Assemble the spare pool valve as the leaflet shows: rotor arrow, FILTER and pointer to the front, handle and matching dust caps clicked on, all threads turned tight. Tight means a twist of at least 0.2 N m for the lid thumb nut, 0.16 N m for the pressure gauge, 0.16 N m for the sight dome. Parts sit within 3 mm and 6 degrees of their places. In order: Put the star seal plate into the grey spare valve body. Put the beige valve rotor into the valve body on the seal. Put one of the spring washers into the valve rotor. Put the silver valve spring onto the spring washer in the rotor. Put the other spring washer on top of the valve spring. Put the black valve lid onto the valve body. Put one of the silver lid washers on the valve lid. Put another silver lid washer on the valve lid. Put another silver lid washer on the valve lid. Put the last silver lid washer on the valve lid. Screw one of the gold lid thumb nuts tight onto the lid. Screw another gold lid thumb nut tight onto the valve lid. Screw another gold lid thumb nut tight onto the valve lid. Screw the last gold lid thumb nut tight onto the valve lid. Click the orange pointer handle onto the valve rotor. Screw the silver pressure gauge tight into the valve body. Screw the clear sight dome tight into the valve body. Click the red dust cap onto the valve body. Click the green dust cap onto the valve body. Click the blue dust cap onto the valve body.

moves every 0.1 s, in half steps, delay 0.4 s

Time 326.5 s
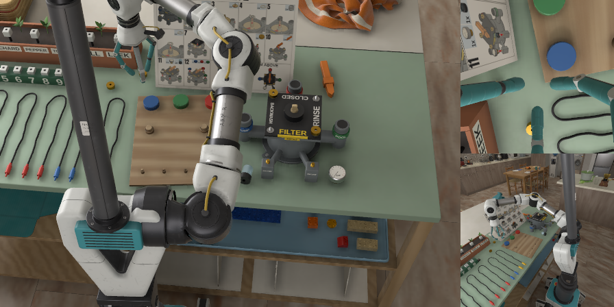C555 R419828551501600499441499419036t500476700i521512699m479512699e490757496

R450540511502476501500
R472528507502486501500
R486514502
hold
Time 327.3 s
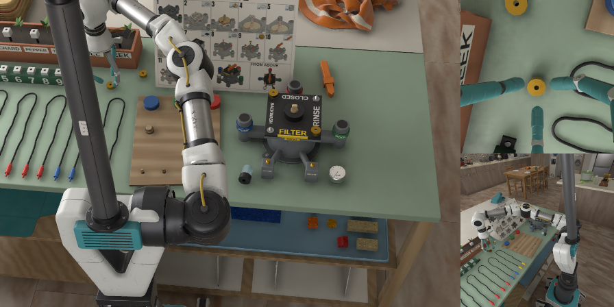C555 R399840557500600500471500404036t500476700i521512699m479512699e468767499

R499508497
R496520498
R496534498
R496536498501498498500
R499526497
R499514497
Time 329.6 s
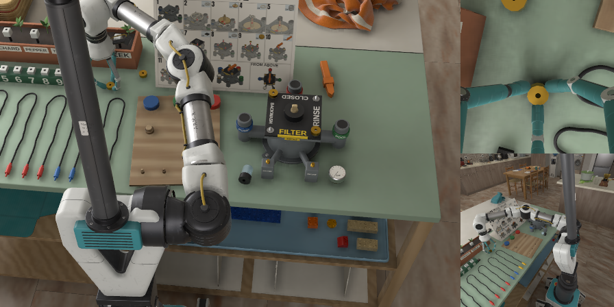C555 R399846557500600500471500404020t500485699i514508699m485510699e468770499

R540424473500482500500i485492495
R576422454500466500500
R608424439500450500500e634444485
R629432427500440500500
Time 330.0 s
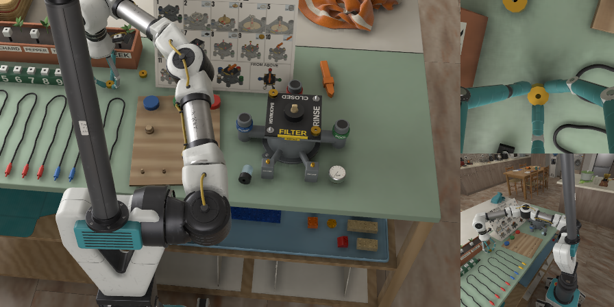C555 R399842556500600500472500404019t500485699i514508699m485510699e468768499

R639438421498436499500
R640446417498434499500
R642450418498434499500
R642454418499434497500
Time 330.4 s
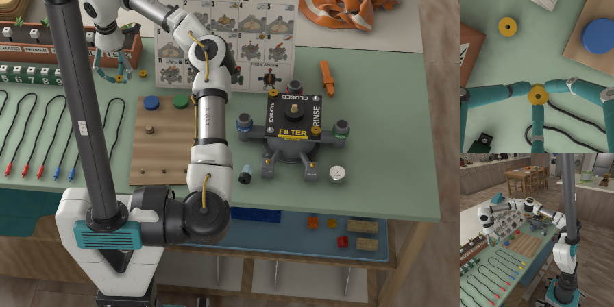C555 R417829547500600501500501400019t500485699i514508699m485510699e488758497

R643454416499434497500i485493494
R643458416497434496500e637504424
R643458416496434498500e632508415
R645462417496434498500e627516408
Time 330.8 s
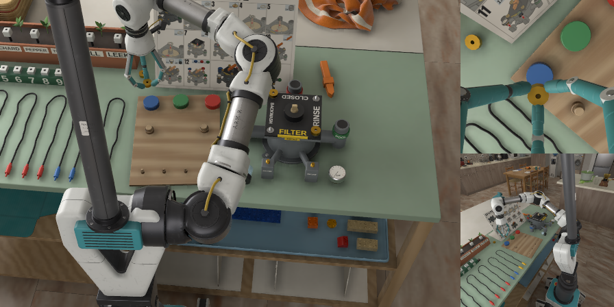C555 R438822535499600501532501405019t500485699i514508699m485510699e515754489

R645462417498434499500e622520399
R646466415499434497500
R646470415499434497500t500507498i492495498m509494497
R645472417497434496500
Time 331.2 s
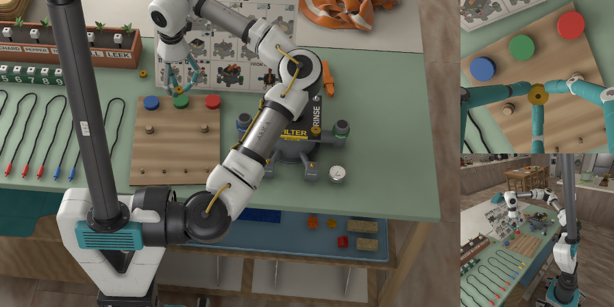C555 R462815522499600501564501423019t500485699i514508699m485509699e538755475

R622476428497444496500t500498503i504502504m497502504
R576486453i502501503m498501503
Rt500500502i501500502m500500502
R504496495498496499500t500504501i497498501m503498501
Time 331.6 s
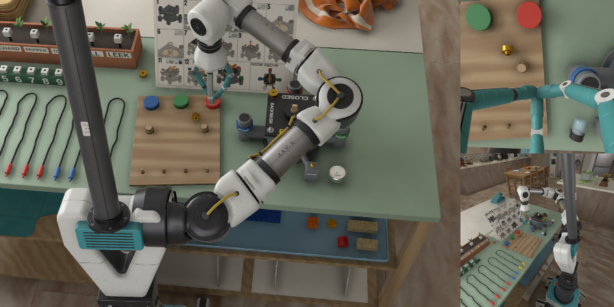C555 R489810507499600501590501457000t500494697i505503696m495503696e556760457

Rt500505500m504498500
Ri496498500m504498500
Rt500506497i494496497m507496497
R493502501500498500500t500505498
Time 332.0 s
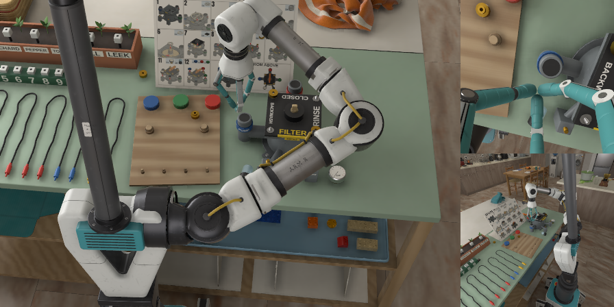C555 R496809503500600500594500467001t500493700i506503699m494503700e562763449

R480512510500494500500t500498499i501500498m499500498
R461524525498488499500t500487500i510506500m489506500
R441540543497476501500t500482500i515509500m484509500
R425554554495466502500t500485500
R411568564494456504500i507504500
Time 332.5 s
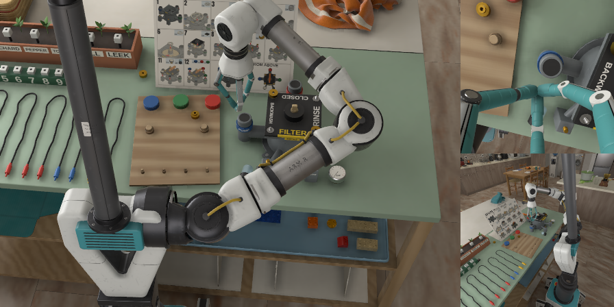C555 R496809503499600500594500467000t500495700i505503700m495503700e561763450

R404576569494452504500
R407578568496452505500e436522582
R417574562496454505500
R431566551497460505500
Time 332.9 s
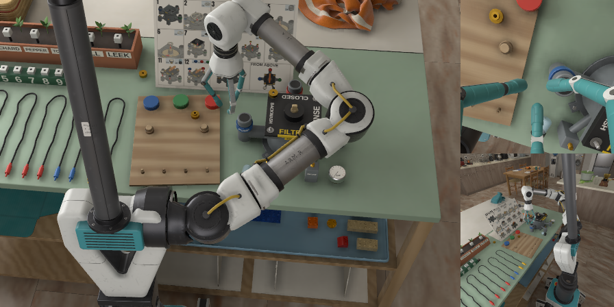C555 R485817511499600497599500484035t500476699i520512699m479512700e554764461

R443558539498468504500
R460552527498476504500
R472540516501484503500
R486524506
